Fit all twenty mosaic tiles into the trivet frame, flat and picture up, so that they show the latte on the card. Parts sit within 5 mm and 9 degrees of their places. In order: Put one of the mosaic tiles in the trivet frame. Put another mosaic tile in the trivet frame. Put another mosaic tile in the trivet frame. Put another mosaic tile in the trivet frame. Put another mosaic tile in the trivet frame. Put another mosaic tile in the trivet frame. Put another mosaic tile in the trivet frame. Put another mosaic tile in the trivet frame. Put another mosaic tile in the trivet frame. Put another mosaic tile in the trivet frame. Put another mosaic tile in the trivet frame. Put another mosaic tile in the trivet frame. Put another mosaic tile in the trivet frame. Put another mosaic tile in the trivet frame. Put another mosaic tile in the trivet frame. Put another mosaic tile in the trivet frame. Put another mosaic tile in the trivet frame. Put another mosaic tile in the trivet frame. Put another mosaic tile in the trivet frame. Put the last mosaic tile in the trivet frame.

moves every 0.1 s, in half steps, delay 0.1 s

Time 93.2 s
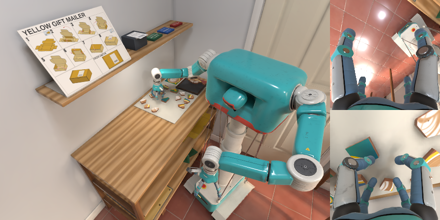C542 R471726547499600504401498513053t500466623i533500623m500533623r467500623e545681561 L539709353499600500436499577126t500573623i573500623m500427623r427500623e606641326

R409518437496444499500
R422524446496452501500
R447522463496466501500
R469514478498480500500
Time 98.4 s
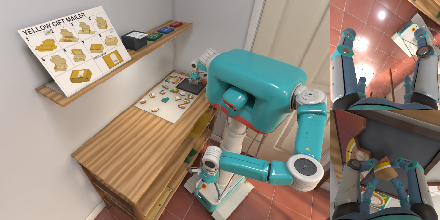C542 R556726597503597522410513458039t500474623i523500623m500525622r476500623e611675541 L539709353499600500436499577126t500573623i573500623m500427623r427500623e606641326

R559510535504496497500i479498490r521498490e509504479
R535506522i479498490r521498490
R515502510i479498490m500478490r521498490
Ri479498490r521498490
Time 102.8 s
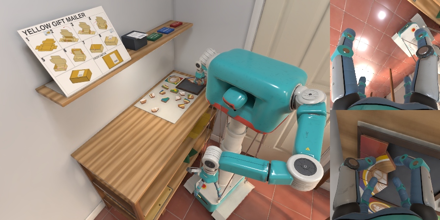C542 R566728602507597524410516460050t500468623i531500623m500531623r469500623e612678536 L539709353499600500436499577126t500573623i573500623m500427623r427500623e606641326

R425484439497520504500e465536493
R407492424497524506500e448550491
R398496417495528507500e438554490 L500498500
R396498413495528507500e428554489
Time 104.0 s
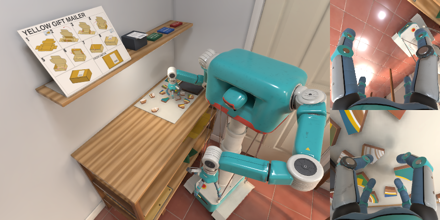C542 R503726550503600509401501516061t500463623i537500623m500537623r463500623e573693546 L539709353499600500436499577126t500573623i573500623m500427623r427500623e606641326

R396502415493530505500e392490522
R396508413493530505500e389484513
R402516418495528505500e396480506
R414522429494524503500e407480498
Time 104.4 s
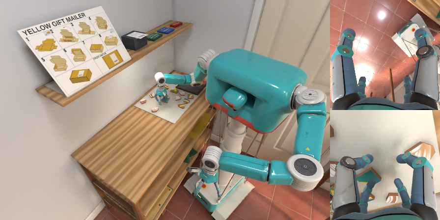C542 R480727531500600503407499537061t500463623i537500623m500537623r463500623e550691551 L539709353499600500436499577126t500573623i573500623m500427623r427500623e606641326

R434522446494520503500e427480498
R457518465496514503500e455488494
R480512483e479498493
R493504493
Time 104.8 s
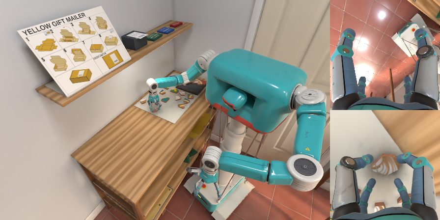C542 R467732520500600500412500548061t500463623i537500623m500537623r463500623e534687550 L539709353499600500436499577126t500573623i573500623m500427623r427500623e606641326

hold
hold
hold
hold
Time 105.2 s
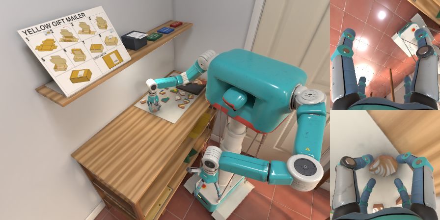C542 R467733520500600500412500548061t500463623i537500623m500537623r463500623e533687549 L539709353499600500436499577126t500573623i573500623m500427623r427500623e606641326

hold
R504498501
hold
R502496502
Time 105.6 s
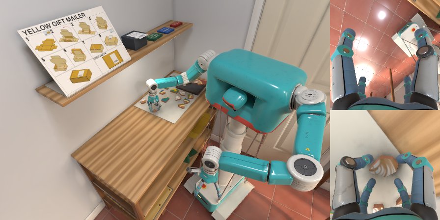C542 R467733520500600500412500548061t500463623i537500623m500537623r463500623e533688549 L539709353499600500436499577126t500573623i573500623m500427623r427500623e606641326

hold
hold
R500508502500502500500
R500516502
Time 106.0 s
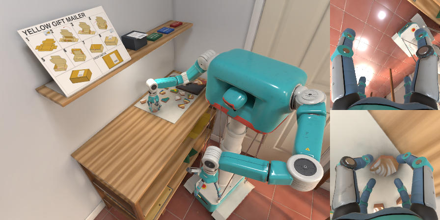C542 R467733520499600500412499548061t500463623i537500623m500537623r463500623e533688550 L539709353499600500436499577126t500573623i573500623m500427623r427500623e606641326

R502518502
R502512502t500504500i496500500m500496500r503500500
R500506502t500505500m500495500r504500500
R500500500t500505500i496500500r504500500
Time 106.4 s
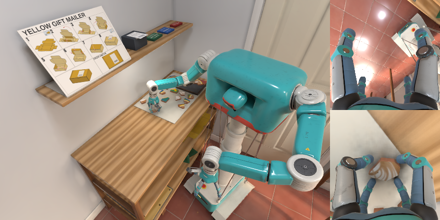C542 R467736520500600500413500549057t500465623i536500623m500535623r464500623e534688549 L539709353499600500436499577126t500573623i573500623m500427623r427500623e606641326

Rt500505500i496500500m500495500r504500500
R502498500t500505500i496500500m500496500r504500500
Rt500505500i496500500m500496500r504500500
Rt500505500i501500500m500496500r499500500
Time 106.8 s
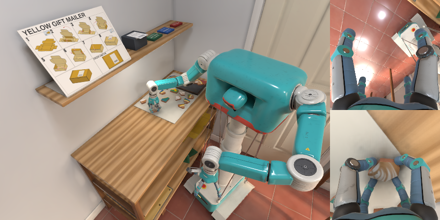C542 R467736520499600500413499549046t500471623i532500623m500530623r468500623e534688549 L539709353499600500436499577126t500573623i573500623m500427623r427500623e606641326

Rt500505500m500496500
Rt500500499m500498500
Rt500506497i490500498m500491497r510500498
Rt500512495i481500494m500482493r519500494
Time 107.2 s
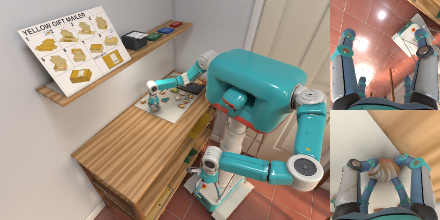C542 R467736520499600500413500549042t500473623i533500623m500528623r467500623e534688549 L539709353499600500436499577126t500573623i573500623m500427623r427500623e606641326

Rt500517493i476500491m500477490r524500491
R500496500
R500486500r521500492
R502474502
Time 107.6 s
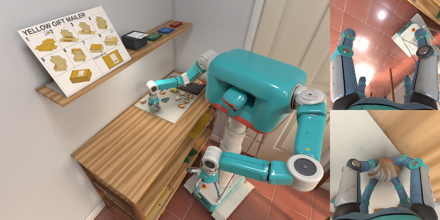C542 R467736520500600500413500549039t500474623i530500623m500526622r470500622e534688549 L539709353499600500436499577126t500573623i573500623m500427623r427500623e606641326

R507462507500496500500
R516456516500492500500e504474534
R535460534502482500500e522458558
R557470551502470500500e547456564
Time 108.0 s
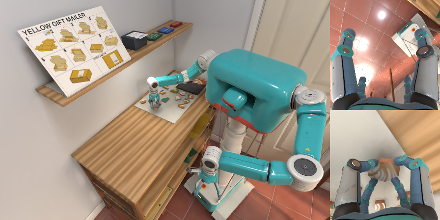C542 R470729522499600500411499545039t500474623i530500623m500526622r470500622e534686552 L539709353499600500436499577126t500573623i573500623m500427623r427500623e606641326

R575482567502460498500
R589492579504454497500
R594496584506450497500
R596498582506448497500
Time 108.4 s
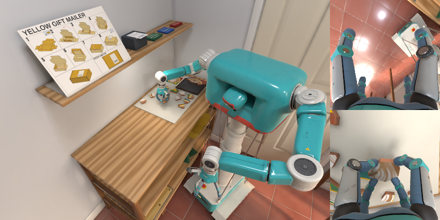C542 R484726535500600503402499520039t500474623i530500623m500526622r470500622e548675567 L539709353499600500436499577126t500573623i573500623m500427623r427500623e606641326

R594498582505450495500e603444535
R594498584505450495500e604440525
R594498584505448495500e604452506
R594498582507448493500e612482481
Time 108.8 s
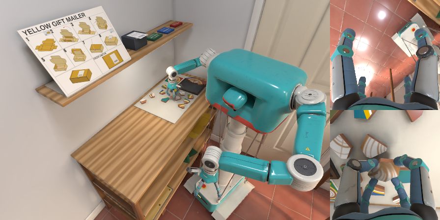C542 R506726555500600508403502478039t500474623i530500623m500526622r470500622e571662575 L539709353499600500436499577126t500573623i573500623m500427623r427500623e606641326

R596498582507450493500e614500461
R596498582507450493500e608504449
R594498582507448491500e595508443
R594500582505448491500e583508441
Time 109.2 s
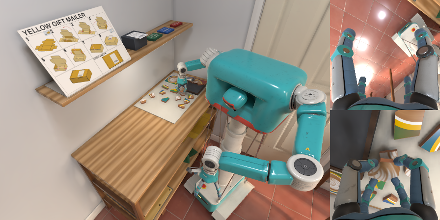C542 R527726573501599513418509444039t500474623i530500623m500526622r470500622e595660568 L539709353499600500436499577126t500573623i573500623m500427623r427500623e606641326

R594502582505448491500e570510438
R591504581505450489500e555516440
R582508572503454492500e538520449
R571510561503460492500e524522456
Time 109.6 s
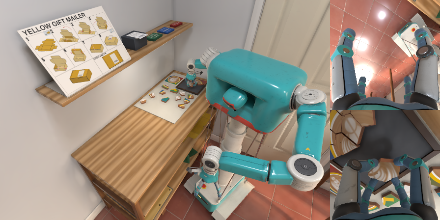C542 R547726591502598518444516419039t500474623i530500623m500526622r470500622e610662555 L539709353499600500436499577126t500573623i573500623m500427623r427500623e606641326

R550508544503470494500e512522468
R530506526501482496500e503520477
R511502511e498514488
hold
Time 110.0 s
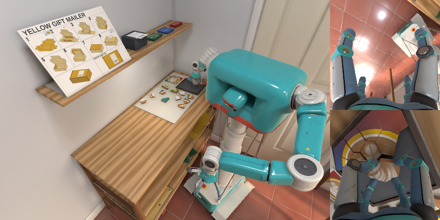C542 R556729600503598519461519410039t500474623i530500623m500526622r470500622e614666548 L539709353499600500436499577126t500573623i573500623m500427623r427500623e606641326

R500498500
hold
hold
hold
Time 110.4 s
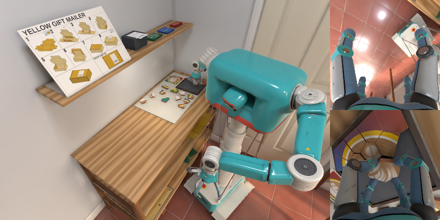C542 R556729600503598519461519410039t500474623i530500623m500526622r470500622e614667548 L539709353499600500436499577126t500573623i573500623m500427623r427500623e606641326

Ri477499491m501479491r521499492
R498498500i477499491m501479491r521499492
Ri477499491m501479491r521499492
Ri477499491m501479491r521499492
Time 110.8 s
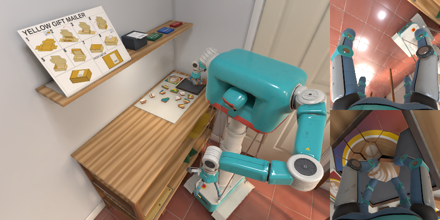C542 R556729600503598519461519410039t500474623i530500623m500526622r470500622e613667548 L539709353499600500436499577126t500573623i573500623m500427623r427500623e606641326

Ri477499491m501479491r521499492
Ri477499491m502479491r521499492
R500498498500498498500i477499491m502479491r521499492
R500500498501496494500i477499491m502479491r521499492e494510499
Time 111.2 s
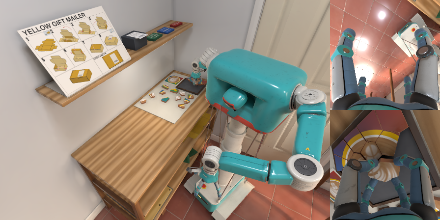C542 R556729600503598519461519410039t500474623i530500623m500526622r470500622e613667548 L539709353499600500436499577126t500573623i573500623m500427623r427500623e606641326

R500502498i477499491m502479491r521499492
R498506498i477499491m502479491r521499492e491518493
R500510500500500498500i477499491m502479490r521499492e491518491
R502510500i477499491m502479490r521499492e493516491
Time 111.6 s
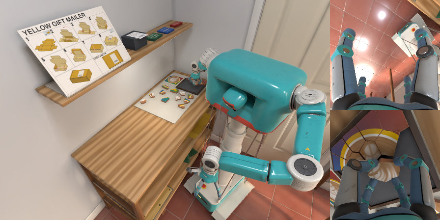C542 R556730599505598520463520410039t500474623i530500623m500526622r470500622e612669547 L539709353499600500436499577126t500573623i573500623m500427623r427500623e606641326

R500510500i477499491m502479491r521499492e495514491
R500510500i477499491m502479491r521499492e495514491
R500508500i477499491m502479491r521499492e495514491
R502504502i477499491m502479491r521499492e495514491
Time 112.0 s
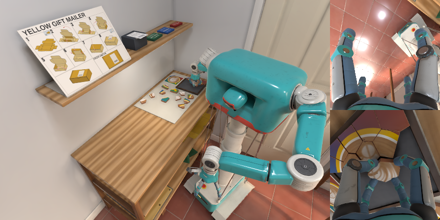C542 R556733599506598520463521409039t500474623i530500623m500526622r470500622e611673545 L539709353499600500436499577126t500573623i573500623m500427623r427500623e606641326

Rt500509497i487499496m501488496r512499496e495512493
R500498502t500501500i499500500m500499500r501500500
Rt500499500i501500500m500501500r499500500
Rt500498500i502500500m500502500r498500500
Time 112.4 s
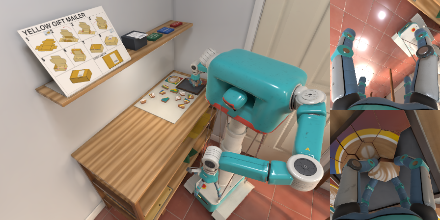C542 R556733600506598520463521410041t500473623i532500623m500527623r469500623e610675544 L539709353499600500436499577126t500573623i573500623m500427623r427500623e606641326

Rt500497500i503500500m500503500r497500500
Rt500493500i505500500m500506500r495500500
Rm500506500
Ri501500500r499500500
